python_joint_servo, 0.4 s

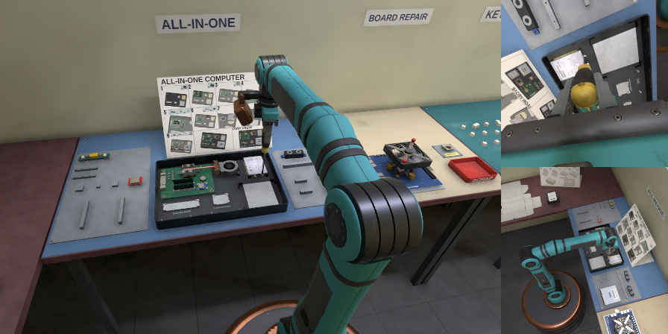R joints -9 -9 104 0 85 -81, 557 78 185, 0 0 -100, -100 0 0, 31. Camera -293 213 786, 75 -8 -65, -7 -100 3
arm.servo_j([-0.157, -0.160, 1.813, -0.001, 1.486, -1.412])
arm.gripper.move(0.031)

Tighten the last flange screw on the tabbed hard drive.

arm.servo_j([-0.155, -0.155, 1.821, 0.000, 1.474, -1.951])
arm.gripper.move(0.021)
